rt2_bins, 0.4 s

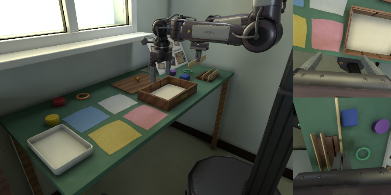R 433 -328 123, 0 0 -100, 100 -3 0, 4. L 389 210 180, 0 0 -100, 0 -100 0, 110. Base. Camera -44 907 482, 53 -72 -45, -81 -59 0

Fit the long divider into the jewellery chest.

0 128 128 128 128 128 128 255 112 111 128 128 128 128 0 144 144 128
